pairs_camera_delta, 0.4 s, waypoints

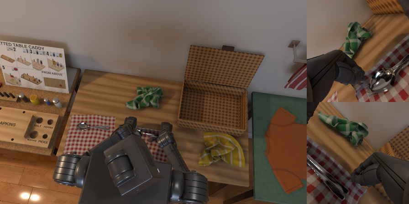R 59 165 1467, 0 36 93, 8 -93 35, 0, tips 12 35 105, 19 43 106, 2 39 105, -10 38 102, -23 40 92. L -112 138 1477, 2 36 93, -22 91 -35, 0, tips 14 -32 106, 19 -43 106, 6 -39 106, -11 -38 103, -23 -40 92. Base. Camera 1420, 1 -45 -89

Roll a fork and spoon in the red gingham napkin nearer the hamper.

R: position x=-1 y=+5 z=-10 rotation rx=+8.9 ry=+0.6 rz=-0.3 thumb thumb_x=+3 thumb_y=+25 thumb_z=-11 index index_x=-3 index_y=-16 index_z=-7 middle middle_x=+2 middle_y=-6 middle_z=-3 ring ring_x=+0 ring_y=+0 ring_z=+0 little little_x=+0 little_y=+0 little_z=+0 | L: position x=-1 y=+4 z=-11 rotation rx=+8.3 ry=+1.8 rz=-0.9 thumb thumb_x=+2 thumb_y=-28 thumb_z=-13 index index_x=-3 index_y=+14 index_z=-6 middle middle_x=-2 middle_y=+7 middle_z=-4 ring ring_x=+0 ring_y=+0 ring_z=+0 little little_x=+0 little_y=+0 little_z=+0 | base forward=+0 left=+0 turn_left=+0.0
